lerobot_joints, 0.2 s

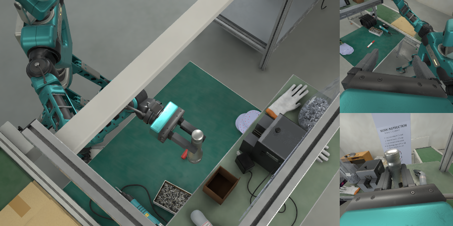R joints 94 67 -46 81 28 -70 -146, 540 -614 1309, 77 -63 -12, -63 -77 0, 29. L joints 97 36 -44 89 -45 91 -30, 371 74 1262, -21 -83 -52, -96 26 -3, 94. Torso joints 131. Camera 442 -992 2269, 3 44 -90, 100 -8 0
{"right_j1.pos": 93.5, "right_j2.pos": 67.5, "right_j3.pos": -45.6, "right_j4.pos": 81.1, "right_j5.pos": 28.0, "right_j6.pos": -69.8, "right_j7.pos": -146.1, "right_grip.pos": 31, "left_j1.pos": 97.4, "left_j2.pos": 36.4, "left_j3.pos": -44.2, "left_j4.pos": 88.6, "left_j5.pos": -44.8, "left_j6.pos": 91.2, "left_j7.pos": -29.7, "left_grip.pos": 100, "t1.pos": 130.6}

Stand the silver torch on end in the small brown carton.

{"right_j1.pos": 94.0, "right_j2.pos": 65.5, "right_j3.pos": -45.9, "right_j4.pos": 76.6, "right_j5.pos": 27.2, "right_j6.pos": -67.2, "right_j7.pos": -147.5, "right_grip.pos": 0, "left_j1.pos": 97.3, "left_j2.pos": 36.4, "left_j3.pos": -44.2, "left_j4.pos": 88.6, "left_j5.pos": -44.8, "left_j6.pos": 91.2, "left_j7.pos": -29.7, "left_grip.pos": 100, "t1.pos": 130.6}
